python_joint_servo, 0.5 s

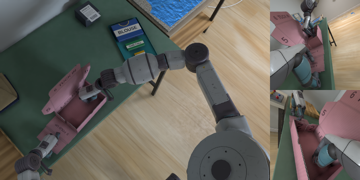R joints 108 35 -104 91 77 -35 9, 774 -13 23, 0 1 -100, 60 80 1, 0, tips 19 50 152, 25 62 154, 9 56 79. L joints 77 60 -66 93 103 -47 -50, 711 286 6, 5 -11 -99, -41 90 -12, 26, tips 22 -24 136, 25 -87 135, 8 -54 93. Torso joints 450. Base. Camera 312 320 1509, 20 -35 -91, -71 -70 11
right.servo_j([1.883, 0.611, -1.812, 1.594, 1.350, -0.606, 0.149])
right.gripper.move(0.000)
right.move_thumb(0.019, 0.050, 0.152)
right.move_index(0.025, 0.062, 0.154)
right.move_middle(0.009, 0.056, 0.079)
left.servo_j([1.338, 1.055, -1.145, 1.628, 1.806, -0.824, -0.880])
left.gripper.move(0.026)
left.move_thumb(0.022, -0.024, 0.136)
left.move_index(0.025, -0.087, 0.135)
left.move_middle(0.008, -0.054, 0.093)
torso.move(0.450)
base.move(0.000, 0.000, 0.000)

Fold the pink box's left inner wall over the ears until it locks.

right.servo_j([1.863, 0.604, -1.821, 1.574, 1.353, -0.594, 0.132])
right.move_thumb(0.025, 0.078, 0.140)
right.move_index(0.031, 0.036, 0.140)
left.servo_j([1.258, 1.074, -1.044, 1.638, 1.985, -0.762, -1.027])
left.gripper.move(0.010)
left.move_thumb(0.026, -0.035, 0.131)
torso.move(0.449)
